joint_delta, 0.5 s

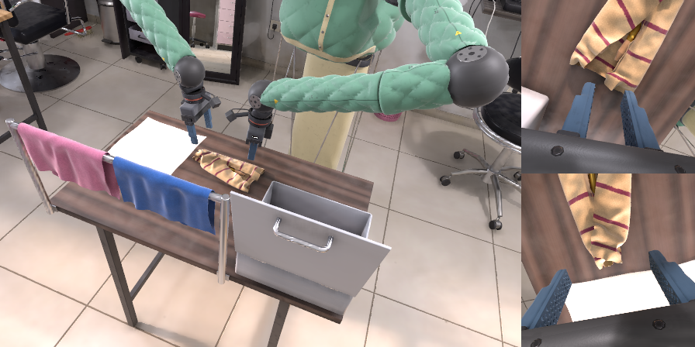R joints 90 39 -118 116 82 -56 -27, 625 -89 887, -5 17 -98, 97 25 0, 85. L joints 91 38 -121 122 72 -61 27, 588 90 885, 3 -7 -100, -88 -47 1, 30. Torso joints 780. Camera 1330 587 1653, -62 -38 -69, -60 80 10

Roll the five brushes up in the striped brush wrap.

R497499499498496503501500 L480487516473501479664500 T505
